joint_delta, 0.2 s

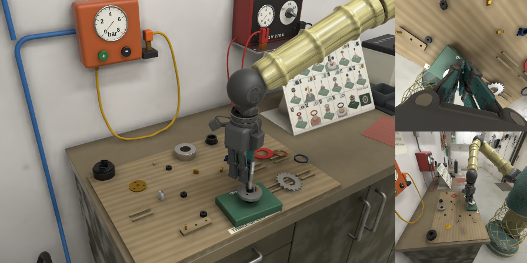R joints 138 40 39 120 -65 -62 57, 628 -202 97, 0 0 -100, -1 -100 0, 4. Torso joints 591. Camera 251 449 654, 53 -68 -51, -78 -62 1

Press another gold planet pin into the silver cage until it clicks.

R498499498501498504500496
